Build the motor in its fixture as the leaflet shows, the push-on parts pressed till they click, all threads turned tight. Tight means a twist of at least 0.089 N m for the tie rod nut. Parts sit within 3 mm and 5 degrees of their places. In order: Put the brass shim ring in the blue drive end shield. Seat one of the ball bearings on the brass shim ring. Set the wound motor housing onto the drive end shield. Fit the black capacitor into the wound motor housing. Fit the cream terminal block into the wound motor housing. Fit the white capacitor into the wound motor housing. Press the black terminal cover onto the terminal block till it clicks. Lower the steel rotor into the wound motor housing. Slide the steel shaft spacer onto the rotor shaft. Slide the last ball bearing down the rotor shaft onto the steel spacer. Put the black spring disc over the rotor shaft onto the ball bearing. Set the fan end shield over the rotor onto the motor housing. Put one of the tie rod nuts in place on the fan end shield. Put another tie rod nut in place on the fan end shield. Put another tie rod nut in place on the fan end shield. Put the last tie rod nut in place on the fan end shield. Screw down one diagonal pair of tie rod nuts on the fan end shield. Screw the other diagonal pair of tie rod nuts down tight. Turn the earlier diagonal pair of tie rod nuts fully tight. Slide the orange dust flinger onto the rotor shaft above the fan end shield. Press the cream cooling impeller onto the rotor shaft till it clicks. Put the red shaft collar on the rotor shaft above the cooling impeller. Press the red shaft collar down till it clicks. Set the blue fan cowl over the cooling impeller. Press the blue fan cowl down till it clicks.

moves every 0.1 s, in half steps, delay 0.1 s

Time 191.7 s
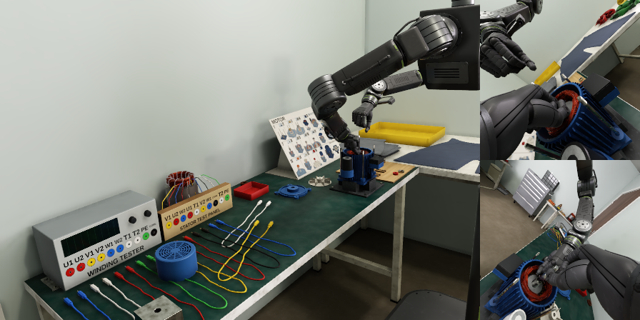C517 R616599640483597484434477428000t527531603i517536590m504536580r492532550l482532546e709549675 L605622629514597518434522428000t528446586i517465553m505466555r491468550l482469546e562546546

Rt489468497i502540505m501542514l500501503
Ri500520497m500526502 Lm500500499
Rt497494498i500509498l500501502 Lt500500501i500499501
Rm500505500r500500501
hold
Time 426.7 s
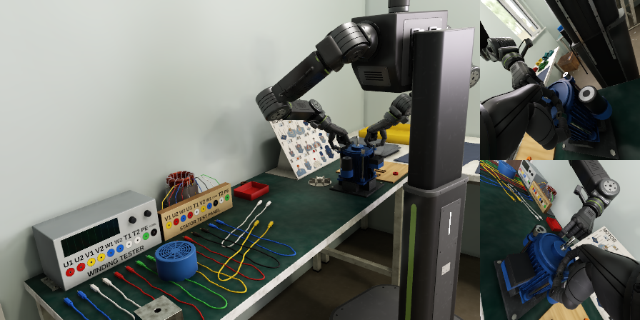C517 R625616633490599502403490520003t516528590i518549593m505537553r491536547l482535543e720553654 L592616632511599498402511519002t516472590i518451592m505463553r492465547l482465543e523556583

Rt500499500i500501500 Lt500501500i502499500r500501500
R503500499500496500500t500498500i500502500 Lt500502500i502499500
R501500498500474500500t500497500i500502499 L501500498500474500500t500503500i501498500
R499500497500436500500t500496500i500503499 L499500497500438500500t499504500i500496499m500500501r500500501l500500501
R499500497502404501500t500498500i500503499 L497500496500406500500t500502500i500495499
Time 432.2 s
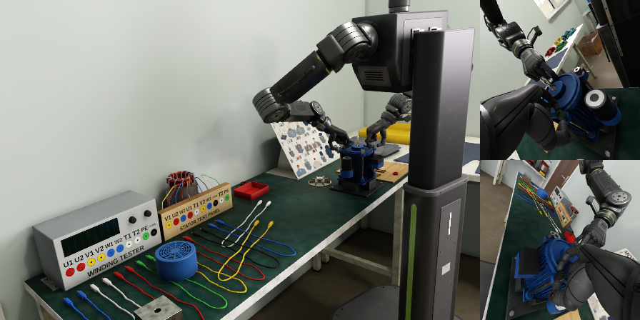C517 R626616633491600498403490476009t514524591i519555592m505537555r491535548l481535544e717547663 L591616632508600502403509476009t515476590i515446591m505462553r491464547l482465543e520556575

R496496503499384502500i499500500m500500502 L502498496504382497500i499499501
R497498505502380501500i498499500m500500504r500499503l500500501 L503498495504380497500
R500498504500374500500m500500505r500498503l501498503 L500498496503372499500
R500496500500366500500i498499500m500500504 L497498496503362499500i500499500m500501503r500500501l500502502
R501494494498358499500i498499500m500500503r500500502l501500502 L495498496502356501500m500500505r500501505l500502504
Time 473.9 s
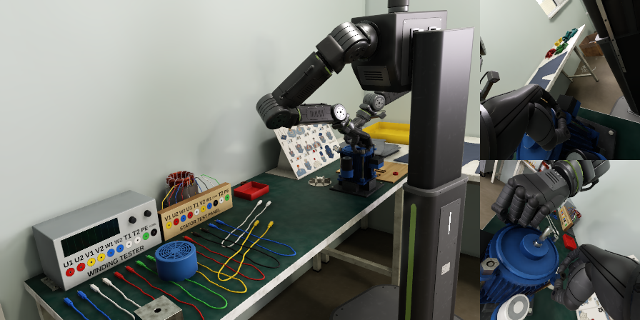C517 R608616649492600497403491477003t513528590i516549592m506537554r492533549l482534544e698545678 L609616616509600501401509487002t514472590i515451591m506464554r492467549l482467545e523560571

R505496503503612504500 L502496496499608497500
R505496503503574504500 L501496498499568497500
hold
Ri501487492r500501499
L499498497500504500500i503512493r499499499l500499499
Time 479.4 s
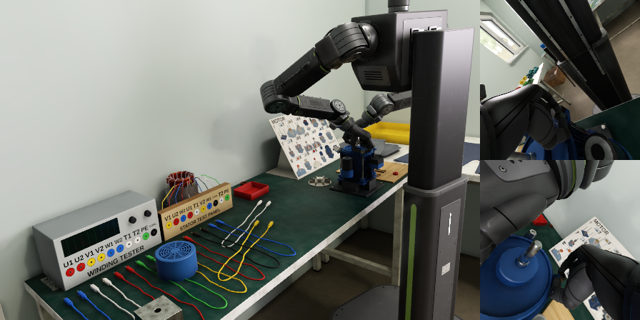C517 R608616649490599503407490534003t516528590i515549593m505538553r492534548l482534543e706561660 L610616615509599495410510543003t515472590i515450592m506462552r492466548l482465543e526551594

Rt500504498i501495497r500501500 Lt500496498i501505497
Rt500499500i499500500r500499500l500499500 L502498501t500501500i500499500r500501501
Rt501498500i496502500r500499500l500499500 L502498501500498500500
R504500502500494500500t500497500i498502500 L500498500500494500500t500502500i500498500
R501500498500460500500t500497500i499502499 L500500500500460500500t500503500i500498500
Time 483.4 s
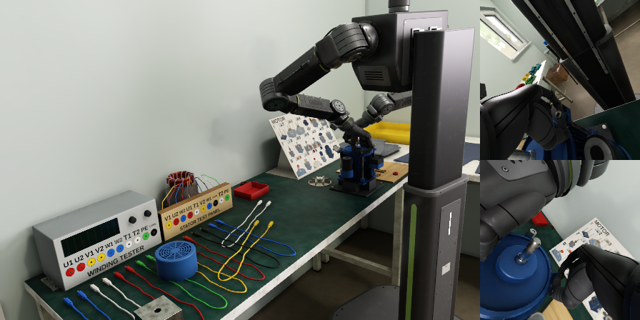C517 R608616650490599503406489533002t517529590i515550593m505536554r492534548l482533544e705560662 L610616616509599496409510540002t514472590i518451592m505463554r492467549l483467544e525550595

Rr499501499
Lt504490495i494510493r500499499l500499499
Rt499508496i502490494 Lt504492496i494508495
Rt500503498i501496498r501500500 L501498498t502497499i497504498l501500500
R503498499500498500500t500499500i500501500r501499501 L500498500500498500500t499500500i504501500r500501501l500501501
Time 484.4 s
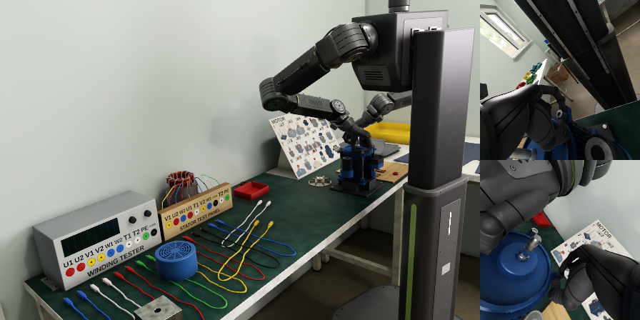C517 R608616650490599503403490522007t517526590i515553593m505537553r492534548l482534543e706559663 L610616616509600497405510531005t512474590i525450592m505462553r492466549l482467544e525549595

R497496496497388501500 L498498495501388498500m500500505
R496494498496394503500t499500500m500499504r499500503l500498502e412388611 L500496496502394496500t501500501i493499500m500500505r500501503l500501502
R498494504499404502500t498500500i500500499m500499506l500499504 L499496497504404497500i495500500m500500504r500500502l500500501
R500496509502412501500i500499499m500500507e397412574 L497498496503408499500i497500500m500501504r500500502l501500501
R501498512503406499500m500500505r500500502l500500502e417456542 L497500496502402501500i498500500r500500502l501500501
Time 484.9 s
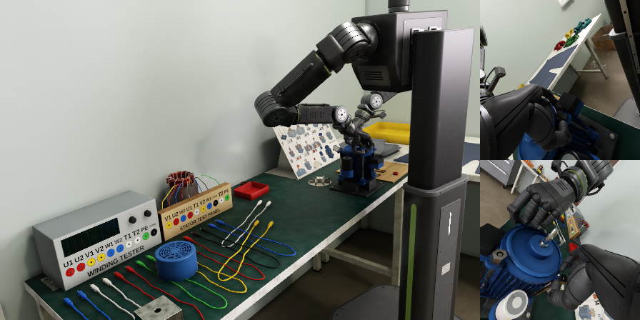C517 R608616648491599494415489449010t515524590i514556592m505536557r492534551l482533546e693540683 L609616616509599504410510458009t514476591i516445592m505463560r492467553l482468547e521558571

R498498504500396500500m500500504l500500501e427500518 L497500496502392501500l501500501
R496494494497386501500r500500502l500500501 L497500496504386502500r500500502l500500501
R496492489495382502500l500500501 L497498496504382502500l500500501
R498494490496382500500r500500502l500500501e394512504 L495498496504380502500l500500501
R498496495498390499500r500500502l501500501e393506501 L496500494501386503500
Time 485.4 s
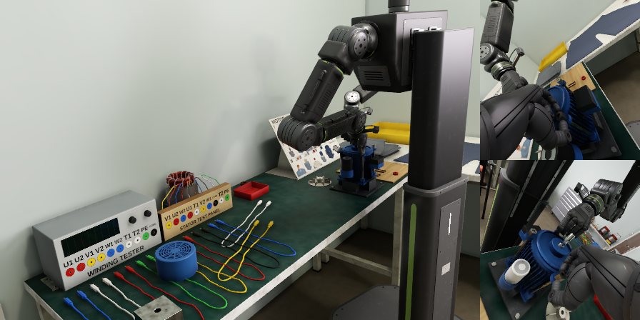C517 R608616649497599490474490404009t515524590i515555591m505536562r492534553l482533548e676537689 L609616616504599509465510407009t514476591i515445592m505464562r492467555l482468549e538573544

R499498497500422500500l501500501 L496500494501420503500
Rl500500501
Rl500500501 L501500498501484503500
Rl500500501
hold
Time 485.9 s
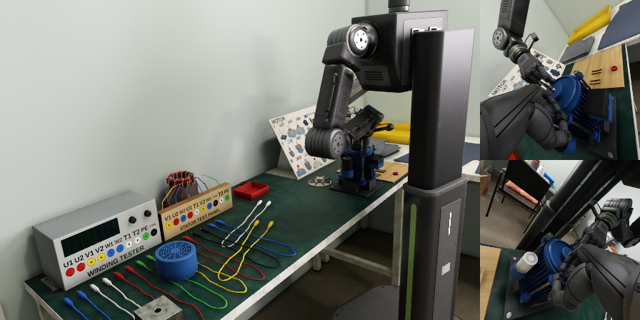C517 R608616649501599489517489402009t515524590i514555591m505536562r492534555l482533549e662538688 L608616616499599511508511401009t514476591i515445592m505464562r492467555l482468549e557580533

hold
hold
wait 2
Rt500503500i500497500 L501500498500530500500t500497500i500503500
Rt500504500i501495500 L503500499500556500500t500495500i500505500
R499500497500502500500t500504500 L501498498500554500500
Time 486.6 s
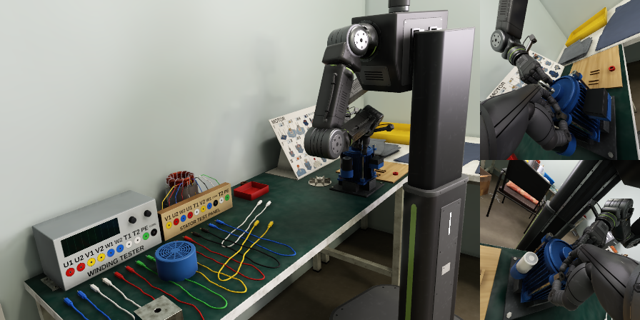C517 R608616649501599490517489402007t515525590i515554591m505536562r492534555l482533550e662538688 L608616616499599511500511401007t514475591i515447592m505464562r492467555l482468549e557579533

Ri501495500 Li501505500
Rt499497500i500495500 L501498498501514498500t500503499i500501500
R504498497500502500500t500499499i500498499 L501500498500506500500t501498497i501504497m500500499r500499499
Rt501505497i501495496m500500498r500500498l500500499 L501500498500504500500t501493495i501508495m500500497r500500498l500499498
R501500498500510500500t501510495i502491494m500500497l501500498 L501500498500510500500t501489495i502511494r500500497l501500498
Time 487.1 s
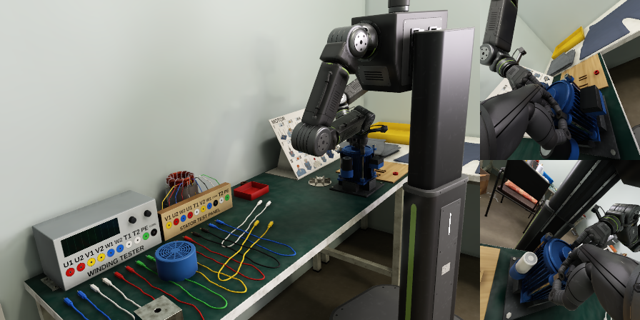C517 R608616648501599489515489402005t514526590i515549592m505536562r492534555l482533550e662538688 L608616616502599511480511403003t515473590i515450591m505464562r492466555l482468549e548577537

R500500500500548500500t501510495r500500497 L503500499500542500500t501491496m500500497l501500498
R502498501500592500500t501511496i502489495m500500497l501500498e586492502 L503500499500580500500t501490496i502512494m500500497r500500498l501500498e404460573
R503498504500624500500m500500497r500500498l500500498 L504500500498606499500r500500498l500500498
R503500504500634500500r500500498 L502500501498616499500m500500497r500500498l500500498
R505500504500624500500t501511495i501489494m500500497r500500498l500500498 L502498501498606499500r500500498l500500498
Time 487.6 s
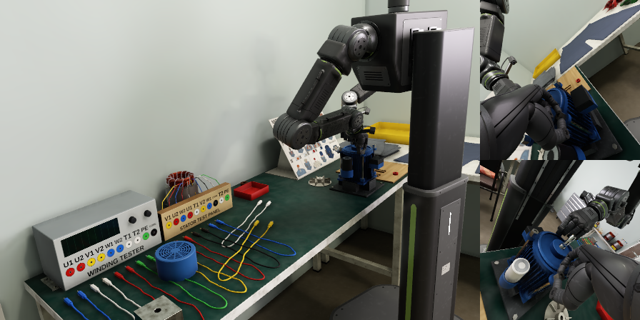C517 R607616649497600491464491407003t515528590i517549592m505536557r492534552l482533547e673537689 L609616616506599509439510421002t513472590i515451592m506464557r492467551l483467546e535572546

R504498500499608502500e572488489 L500498500498592499500
R504498497496594503500m500500497r500500498l500501498e581528466 L500498500498582499500m500500498r500500498l500499498
R503498495496594505500 L501498498498584499500
R504498495498600504500 L503498499500588500500
R505498498502610501500t503510495i501489493m500501499r500501498l500501499 L504500497500594500500m500499499r499499499l500499499
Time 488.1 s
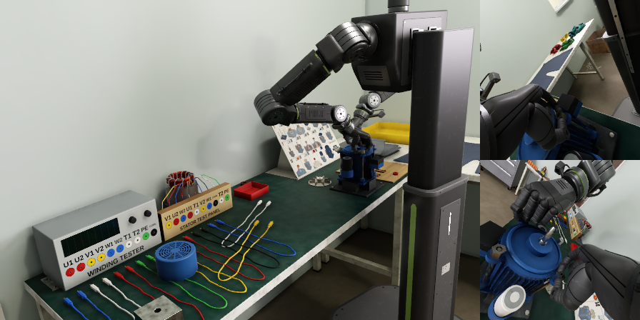C517 R607616649492600495410490458002t513528590i517549592m505536554r492534549l482534544e692539684 L609616616510599502403510477002t514472590i515451592m506464554r492467549l482466544e521557573

R506498501504624502500 L502500496500604500500
R505498503504622502500 L502498496500602500500
R507496504503590504500 L502498496498574499500
Lm500499499r500499499l500499500
R504498502t501509496m500501500r499501499l500500499
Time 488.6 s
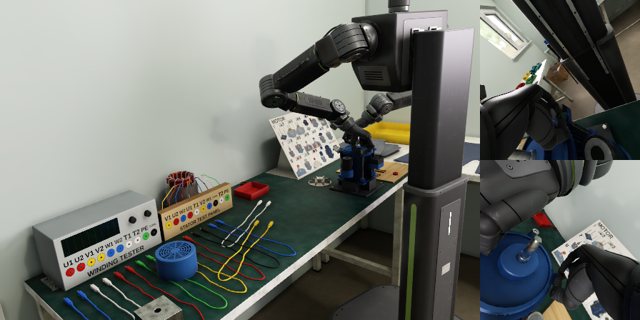C517 R608616649491600502405490530003t516529590i515550592m505537553r492535548l482535543e705559663 L610616616509600496409510539002t514472590i515451592m506463553r491466548l482466543e525547597

L501498498500504500500
hold
Rt500508496i502488493r500501500 Li502511493r500499500
Rt500504498i501494497 Lt501496498i501505497
Rt500499500i501500500r500499500 Lt500501500i500499500r500501500
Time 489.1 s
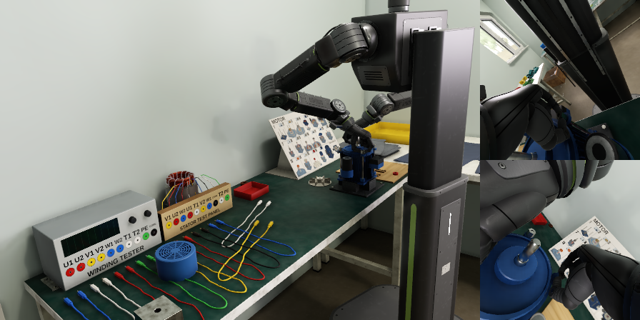C517 R608616650490599503407490534003t516529590i515550592m505538553r491536547l481535543e706561660 L610616616509599495410510543003t514472590i515451592m505462552r491465547l482465543e526547598

Ri500501500r500499500 L501500498500498500500r500501500
R503498499500496500500t500498500i500502500 L501500498500496500500t500502500i500498500
R501500498500470500500t500497500i500502499 L499500497500470500500t500503500i500498500
R499500497500432500500t500496500i500503499e488444565 L499500497502434501500t500504500i500496500
R497500496500402500500t500498500 L497500496502404501500t500503500m500500501
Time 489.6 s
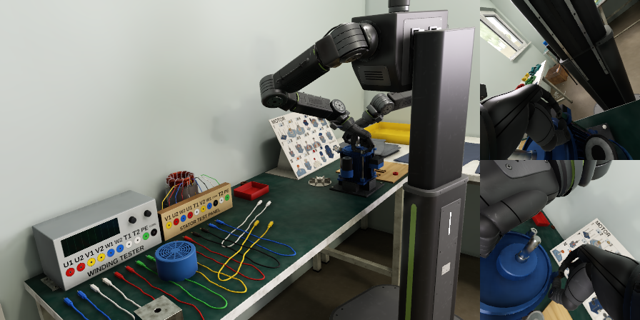C517 R608616650490599503405490530006t516527590i515553593m505538553r491535547l481535543e706560661 L610616616509599496408510538006t514474590i515448592m505462552r492465547l482465543e525547597

R497498496500388500500i499502500 L498498495501390498500t500501500m500501503r500500502l500501502e468544380
R496496498499392502500i499500500 L500496496502390496500m500500505r500501503
R497494501499400502500t499500500m500499504r500498502l501498502 L500496496502398496500t501500500i500500499m500500505l501502505
R498496508500408500500t499499501m500498506r500499505l501499504e399410580 L497498496503402499500m500500505r500500505l500501502
R499498511501404498500m500499506r500499504l500499503e411448550 L496500498502398501500m500501504r500500504l501502503
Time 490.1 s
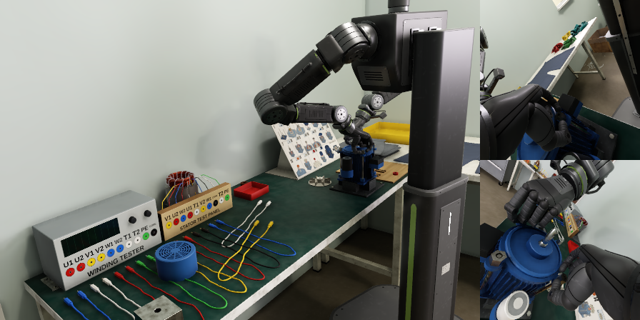C517 R608616648491599495413490452009t516525590i514555592m505537555r492534548l482534543e695542682 L610616616510599503408510462010t514476590i515445592m505462558r492466550l482466546e520556574

R497496505500394500500m500500505r500500503l500500505e421488526 L495500497502390501500m500501504l500501502
R497494496497384501500t499500500m500500504r500501503 L495500496502384501500r500500502l501501502
R497492492495380502500r500501503 L495500496504380502500r500500502
R498494490496380500500e393514505 L498500495504378502500l500500501
R501496489497386501500e386500505 L499498493503384504500
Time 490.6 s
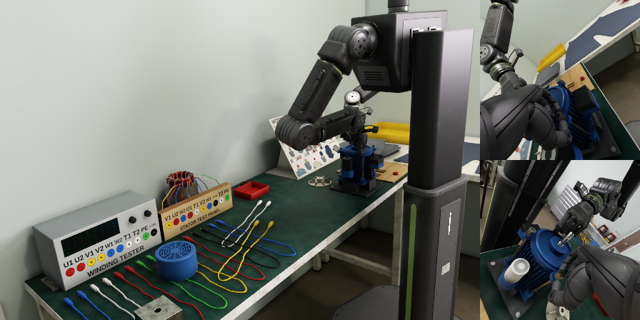C517 R608616649497600490473490404009t514524590i515554591m505536562r492534554l482533549e677537688 L609616616505599509463510408009t515476590i515445591m505463562r492466555l482468549e537573545

R501498494500418500500i500501500r500499501e410492503 L499498493501416503500e617534439
L498498495501454503500
R500500500501484498500
Rl500500501
hold
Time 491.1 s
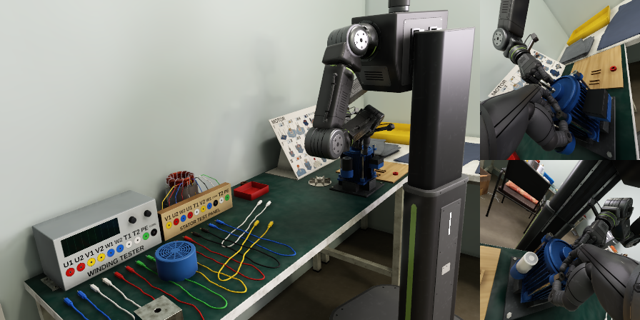C517 R608616649502599490516489402009t514524590i515555592m505536562r492534555l482533549e662537689 L608616615499599510507510401009t515476590i515445591m505463562r492466556l482468549e557580533

L501500498
Rt500505500i500495500r500500501 Lt500495500i500505500
R501498498500502500500 L500500500500502500500
R501498498500504500500t500504500 L500500500500504500500i500505500
Rt500497500i501495500 Li500499500
Ri500495500 Lt500501499i500502499
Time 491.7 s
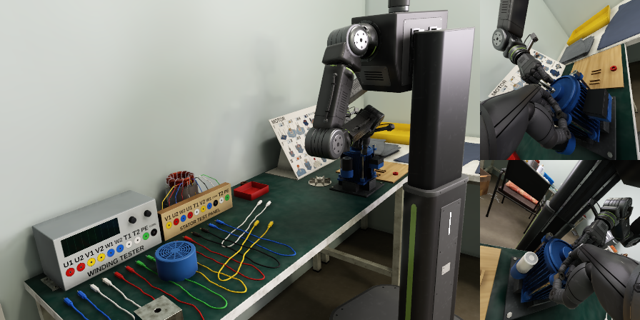C517 R608616649502599490516489402004t514527591i515551592m505536562r492534556l482533550e662537689 L608616615499599510507510401004t515473590i515449592m506463562r492466556l482468549e557580533

R499500497500502500500t500500499i500498499 L501500498500502500500t500496498i501506497m500500498r500500498l500499499
Rt501506497i501495496m500500498r500500498l501500498 Lt501492496i502511495m500500497l501500498
R500500500500502500500t501511495i502491494m500500497 L501500498500504500500t501491495i502511494r500500497l501499498
R500498500500526500500t501511495i502490494r500500497 L503500499500528500500t501490495i502512494m500500497l501499498
R502498501500570500500t501511495i502489494m500500497l500500498 L502500501500570500500r500500498l501500498
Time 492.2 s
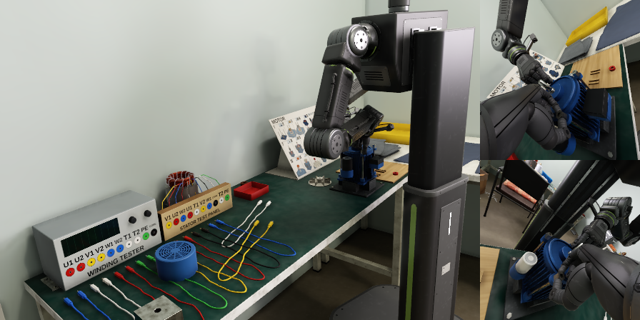C517 R608616649502599489514489402004t515527590i515549591m505536561r492534554l482533549e662537689 L608616615499599510505510401002t515472590i515451591m506463560r492466554l482467548e556579534

R502498501500610500500m500500497r500500498e603490499 L504500502500608500500m500500497r500500498l500500498e364452578
R503500504500632500500t502512495r500500498l500500498 L504500502500630500500r500500498l500500498
R505500504500630500500m500500497r500500498l501500498 L502498501500628500500
R505498503499614502500 L500498500498612499500t504489495m500500498r500500498l500500498
R505498498498598504500m500500498r500500498l500501498e571504481 L500498500498598499500
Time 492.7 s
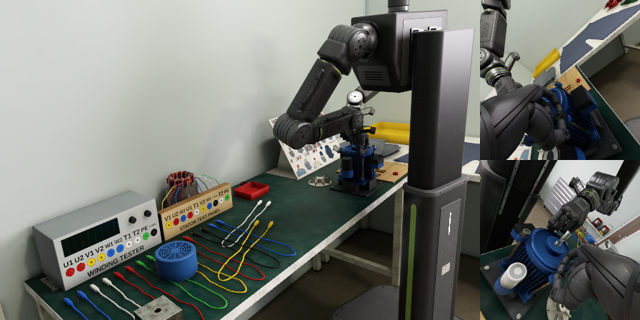C517 R607616649496600492447491416002t514528590i518549591m505536556r492533551l482533546e680535689 L609616616505599509439510422002t513472589i518452592m506463556r492466551l482467545e533570549

R504496495496590503500e590550453 L502498501498592499500
R505498494496594503500t501509495m500501498r500500498l500500498 L503498499498596499500m500499498r500499498l500499499
R506498496499602502500 L503498499498600499500
R507500499502614501500t503511494r500501499l500501499 L501498498500612500500
R506500501504628502500 L501498498500622500500e533440647
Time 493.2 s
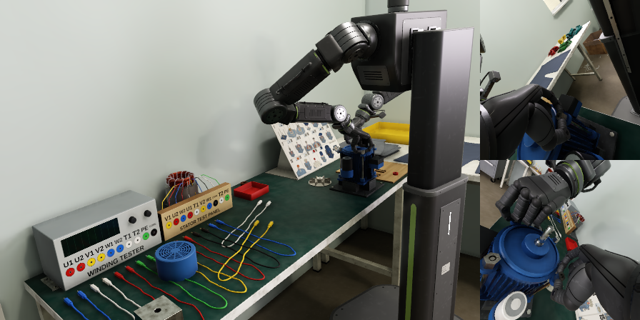C517 R607616649491600495405491470003t513528590i518548592m505537553r492533549l482534544e698545679 L610616616510600502402510481003t514473590i518452592m506462553r492466548l482466543e520554578

R505498503504612502500 L501498498498606499500
R505496503503572504500 L501496498499566497500t503489495r499499499l500499500
R504498502504534502500t503509496r500501499l500500499 L501496498499530497500
hold
R503498499i500487492 L501498498
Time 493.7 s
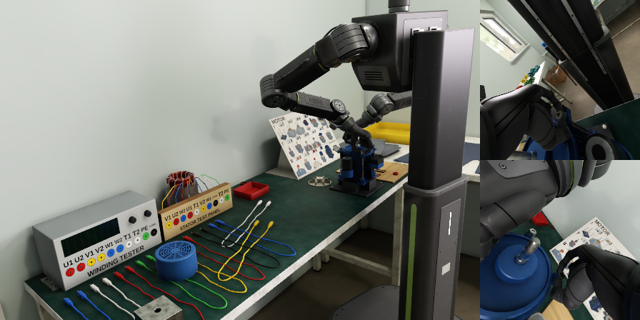C517 R608616650490599503406490533002t515529590i518549592m505537553r492534548l482535543e706561661 L610616616510599496410510542002t514472590i518451592m506462553r491465547l482465543e525547598

hold
Rt502507497i500490494r500501500 Lt503492496i500509494r500499500
Rt500502499i500497499r500501500 Lt501498499i500503499r500499500
R504498500500498500500t500499500i501500500r500499500 Lt500501500i500499500r500501500
Ri501501500r500499500 L499498497500498500500t500502500r500501500
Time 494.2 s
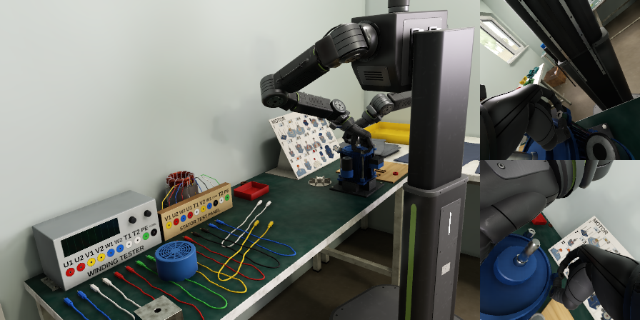C517 R608616650490599504407490535003t515528590i517550592m505537553r492535547l482535542e706561660 L610616616510599496410511543002t515472590i518451592m506462553r491464547l482465543e526547598

R503500499500488500500t500498500i501502500 L499500497500490500500t500502500i500498500
R499502497500456500500t500497500i501502499e494462544 L498500499499456502500t500503500i500498500
R497502496500420500500t500497500i501503499 L498502499501420503500t500504500i500496500
R497500496500394500500 L499500497502396501500t500502500
R497496496499388502500 L500498496502388496500m500500501r500500501l500501501
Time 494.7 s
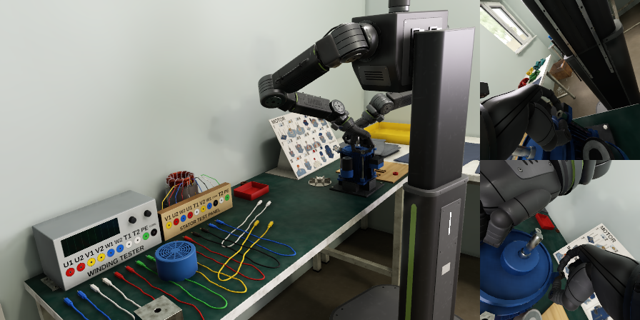C517 R608616649490600501401490514008t515526590i518554592m505537553r492535547l482535542e705556666 L610616616509600498403509523008t515476590i518448593m506462553r491465547l482465543e523547594

R498494499499394502500i498501500m500499504r500499502l501498502 L500496496502394496500i498499499m500501505l500500502
R498494504499404502500m500500505r500499505l500498504 L498496495502400496500m500500505r500501505l500501503
R501498507501408498500t499499501i497500500m500500505r500500504l500499503e402424568 L497498496503402499500m500500505r500501504l501502503
R500500509503404499500i498500500m500500505r500500503l500500505 L495500496502398501500i498500500m500500505l501502504
R498496499500394500500m500499504 L495500496502390501500r500500502
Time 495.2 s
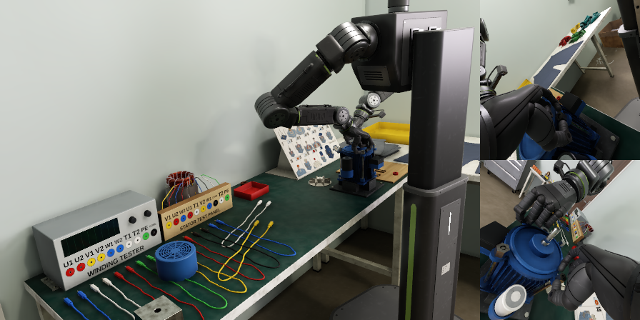C517 R608616648491599494416490447009t515525590i517555592m505537557r492534550l482533545e689536686 L610616616509599504410510457010t515476590i516445592m506463557r491466550l481466545e522560567

R496492494496384503500r500500502 L495500496504384502500l500500503
R497494492496380500500m500500502e401516507 L495500496504380502500r500500502
R500496491496380500500l500500501 L496498494504378502500
R498498495498396499500r499500502 L498498495502392501500r500500502
R499498497500430500500 L498500495501428503500
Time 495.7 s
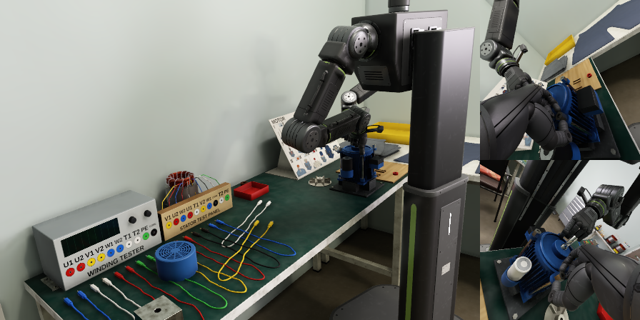C517 R608616649498599490486490401009t514524591i515554592m505536562r492534553l482533549e671538688 L609616616503599510477510403009t515476590i515445592m506463562r491466554l482467550e544576540

L499500497501464503500
R501500498501488498500r500500501
L501500498
hold
R501498498t500502500i500498500 Lt500499501i500502500m500500501
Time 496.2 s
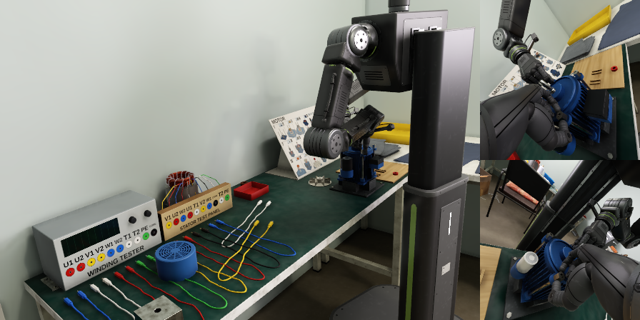C517 R608616649502599489517489402010t514524591i515555592m505537562r491534555l482533550e662539688 L608616616499599511508511401009t515476590i515445592m506463562r491466555l482467550e556580534

Rt500505500i500495500 Lt500496501i500505500
R501498498500502500500i500495500
Ri500495500 L501500498500502500500t500496500i501505500
Rt500497500i501495500 Li500501500
R501500498500502500500t501500498i501497498 Lt500499498i500503498m500500499
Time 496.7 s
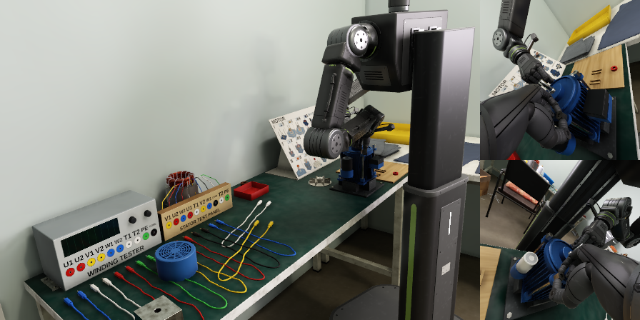C517 R608616649502599489516489402004t514527591i515550592m506537562r491534556l482533550e663539688 L608616616499599511507511401004t515473591i515450592m506463563r491466555l482467550e556580534

R501500498500506500500t501506496i501493495m500500498r500500498l501500498 L501500498500506500500t500495496i501507496m500500497r500500498l501500498
R500500500502540501500t501511494i502490493m500500497e536494504 L501500498500540500500t501491494i502511493
R500498500502584501500r500500497 L502498501500584500500m500500497r500500497
R501498503500618500500t501511495i502489494m500500497l501500498e609486500 L502498501500618500500t501489495i502512494m500500497l501500498
R503500504500634500500m500500497r500500498 L502498501500634500500r500500498
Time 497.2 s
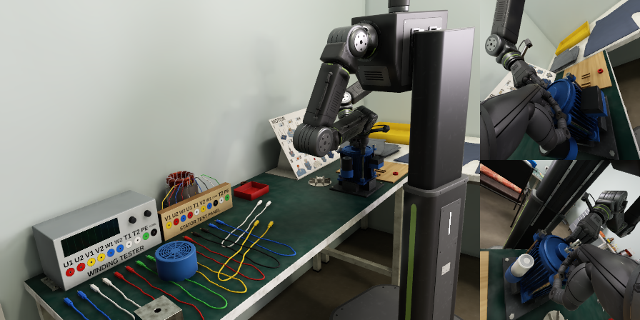C517 R607616649499600490488490401003t515527590i516549591m506537560r492534553l482533548e668538688 L609616616502599510478510403003t514472589i515451591m506463559r491466553l482467548e549578537

R505500504500628500500r500500498l500500498 L503498499498628499500m500500497r500500498l500500498
R505498503499614502500i501488494m500500497r500500498l500500498 L502498501498612499500t504489496r500500498l500500498
R505496498496600503500e580516472 L502498501498600499500
R504496495496596505500t501509496m500500498r500500498l500500498 L502498501498598499500i496510493m500500498r500500498l500500498
R504498495498600504500i499488493m500500498r500500498 L501498503500602500500t503490495i496508495m500500498r500499498
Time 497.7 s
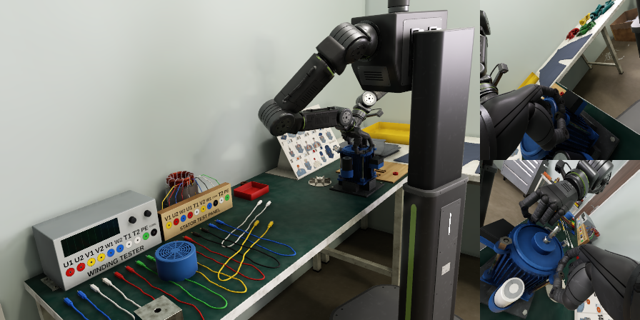C517 R607616649493600495417491444002t514528590i519548592m506537555r492533550l482533545e687535687 L609616615509600505412510453000t513472590i522454591m506463556r492466550l482467545e524563562

R505498498501610503500 L502498505500608500500
R505498503504622502500t504512494m500501498r500501498l500501499 L498498508500618500500i500510493m500499498r500499498l500499499e519422661
R506498505503626504500e553608374 L501496507498618499500
R508498506503594504500 L504496506498588499500
L506494505499548497500
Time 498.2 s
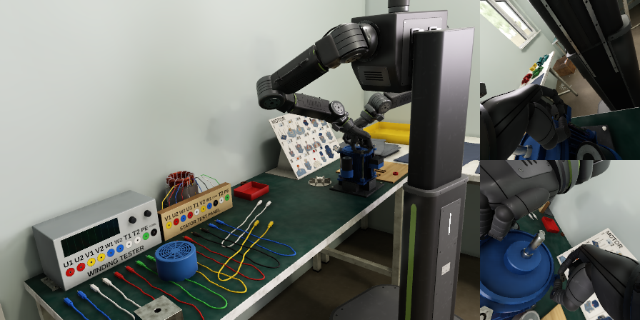C517 R607616649491600501402491520003t514527590i515549592m506538553r492534548l482534543e704556667 L609616615509600497405509530001t516471590i520454591m506462553r492465548l482466543e522547593

Rt502510495r500501499l500501499
R505498503502506501500 L505496504
Lt500488494i497511494r500499499l500499499
hold
Rr500501500 L506496505
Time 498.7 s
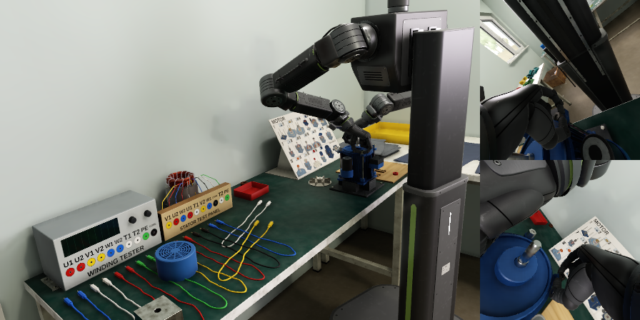C517 R608616649491600503407490534003t515528590i515549592m506538553r492535547l482535542e706561660 L609616615510599496410511542001t516471590i520454592m506462553r492465547l482466543e525546599

Rt500505498i501494497 Lt500495497i499506496
Rt500499500i500499500r500499500 Lt500501500i501501499r500501501l500501501
Ri500501500r500499500 Li502500499
R505498503499498502500t500498500i500502500 L505498507500498500500t499502500i501499499
R503500499500468500500t500497500i500502499 L503500504499468502500t499502500i501498499
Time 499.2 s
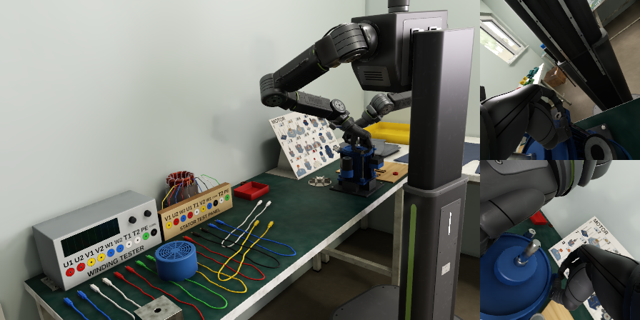C517 R608616650491599504407490534005t515527590i515551593m506538553r492535547l482535542e706561660 L610616615510599496410511542003t517473591i520452593m506462553r492465548l481466543e525546599

R500502496500424500500t500496500i500503499 L500502500501424503500t499503499i501496499m500500501
R498500495500392500500t500498500i500503499 L497500496502394501500t498505500i498494499m500501504r500500502l501501502
R496498498499384502500 L498498495501384498500t498504499i496494499m500502506r500501505l501501504e468552369
R497494501499388502500 L500496496502388496500t499501500i495497500m500501506r500500504
R497494505499396502500m500499504r500500502l500499503 L500498496504392497500t500499500m500500505r500500503
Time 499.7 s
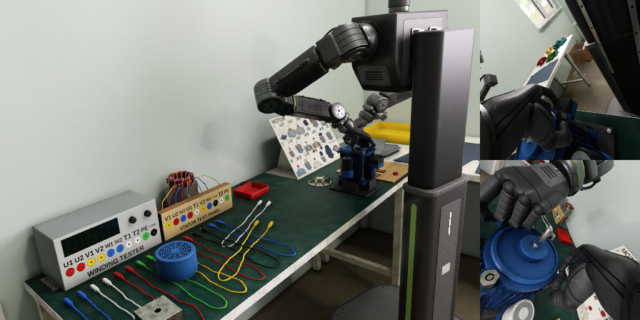C517 R608617648491600497404490475010t515524590i515555592m506538553r492535547l482535542e702550673 L610616616509600501401509486011t515478590i518444591m506464557r492466551l482467546e520549586

R498496508500400500500m500500505r500499505l500499502 L497498496503396499500i498501500m500500504r500500502l500500501
R498498508500400500500m500500506r500499504l501498505 L495500497503394499500t500499500l500500501
R497496501500386500500m500500505l500499502 L495500497502382501500r500500502l500500501
R498494495497370501500m500499504r500500504l501498503e397512514 L495500496504370502500l500500501
R498494490496362500500t499500500i499500500l501499502 L496498494503360504500r500500502l500500501e651578373
